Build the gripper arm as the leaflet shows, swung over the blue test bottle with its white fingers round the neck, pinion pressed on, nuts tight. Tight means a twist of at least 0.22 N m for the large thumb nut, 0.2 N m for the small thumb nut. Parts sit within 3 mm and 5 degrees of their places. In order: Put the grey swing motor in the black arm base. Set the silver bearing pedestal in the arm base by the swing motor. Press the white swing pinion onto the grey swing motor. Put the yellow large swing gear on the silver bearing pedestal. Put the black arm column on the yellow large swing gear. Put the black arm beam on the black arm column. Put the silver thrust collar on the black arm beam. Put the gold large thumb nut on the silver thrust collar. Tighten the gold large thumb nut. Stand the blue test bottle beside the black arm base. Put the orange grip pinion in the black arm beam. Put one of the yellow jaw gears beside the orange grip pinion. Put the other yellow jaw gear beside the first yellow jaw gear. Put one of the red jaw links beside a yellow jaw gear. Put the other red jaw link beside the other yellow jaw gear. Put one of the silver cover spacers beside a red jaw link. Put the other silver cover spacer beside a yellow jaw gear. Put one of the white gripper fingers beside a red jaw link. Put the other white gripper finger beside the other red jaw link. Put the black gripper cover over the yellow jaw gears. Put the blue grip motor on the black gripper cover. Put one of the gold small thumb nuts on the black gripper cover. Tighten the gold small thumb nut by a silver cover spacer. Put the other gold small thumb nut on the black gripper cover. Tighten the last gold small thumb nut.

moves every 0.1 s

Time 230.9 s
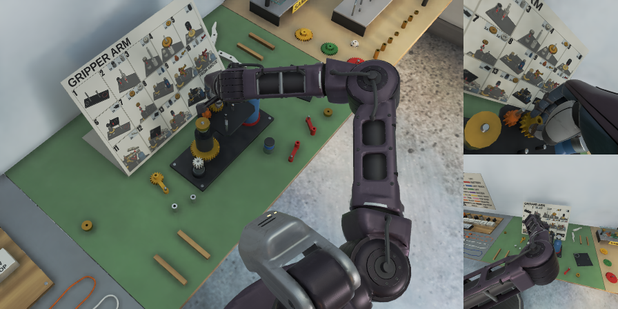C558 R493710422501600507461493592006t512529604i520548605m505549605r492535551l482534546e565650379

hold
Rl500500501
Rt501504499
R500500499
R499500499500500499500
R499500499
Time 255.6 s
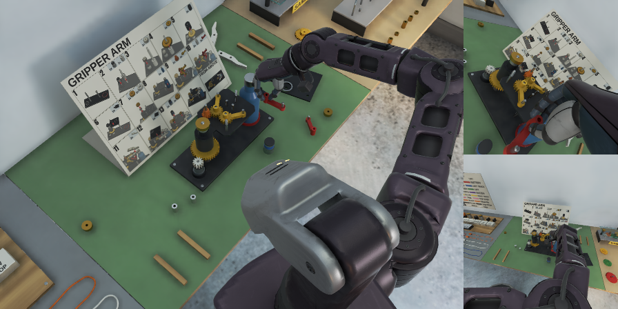C558 R523704422499600498404500527005t513530604i520548605m505549605r491536547l482535543e592642372

R478499502500470501500t501506498i499496499
R476499503500469500500m500498499
R475500503500469500500t500505499
R474501503500470500500t500504499r500500501l501499501
R474502503500473500500i499497499m500499500
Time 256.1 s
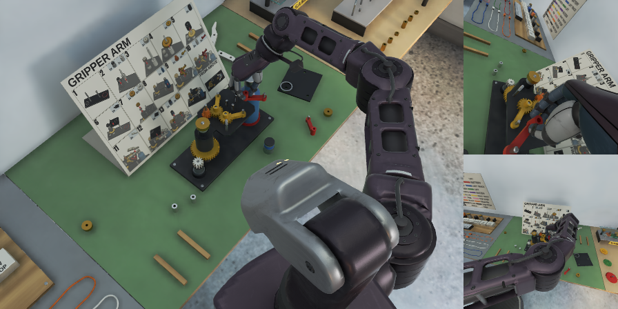C558 R510704424500600496404499471006t513529604i520548605m505549605r491536547l482535543e569648380

R476504503501478499500r500499502l501499502
R484508501501486499500t500504499i499498499
R492512498500492499500t500503499r500499502e464502499
R498509500500496500500m501500499l500500501e475499497
R499502502t501502499r500500502l500500502e486498498
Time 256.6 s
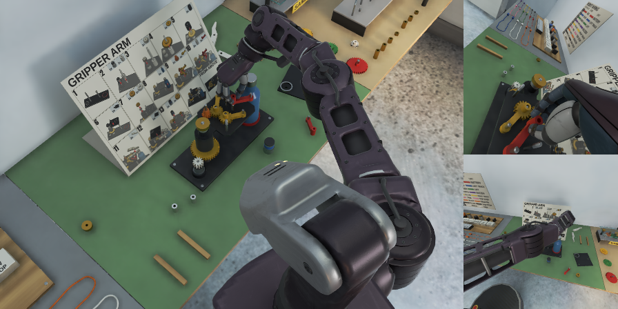C558 R504709425501600496412499453007t512529604i520548605m505549605r492535550l482534545e546651380

Rt501504499m500499499e496499499
R500499499501500499500t501505499
Rt501507498i499496498m500497499r500500499l500500499
Rr500500498l500500498
Rt500507498
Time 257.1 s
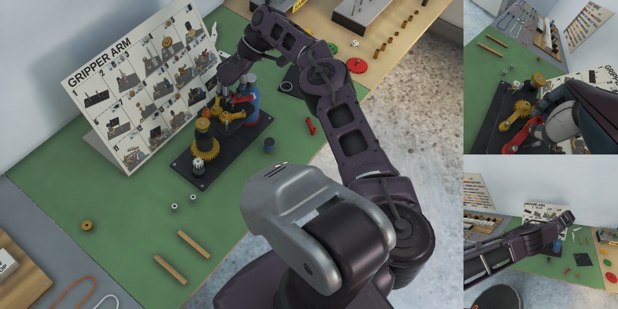C558 R504709425501600497412500453006t513529604i520548605m505549604r492535550l482534545e545650380

Rr500500498l500501498
Rr500501498
R500500497
hold
hold
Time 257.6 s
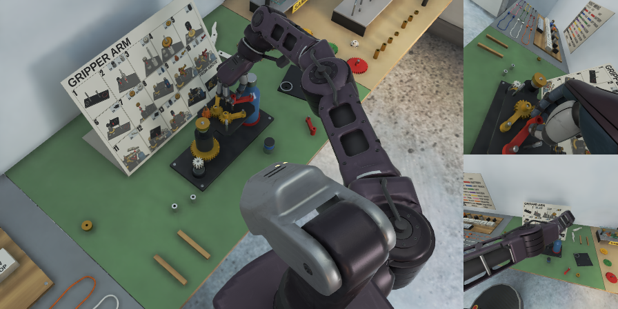C558 R504709425501600497412500453006t513529604i520548605m505549604r492536548l481535544e546650380

hold
R500500498501499500500
R500502498502498500500
R500503498502498499500
R500503498502498499500
R499502498
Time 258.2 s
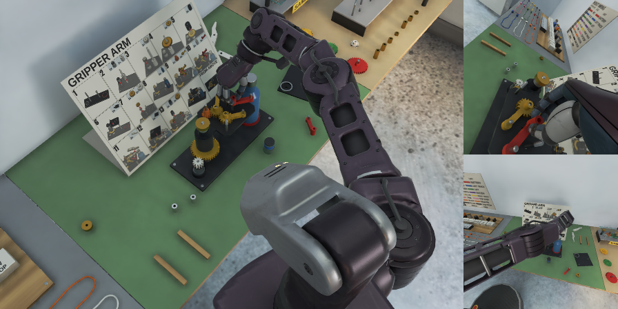C558 R504710425502600500413502450006t513529604i520548605m505549605r492536548l481535544e547650380

hold
R500501499
R500502499
R499502498
R499501498
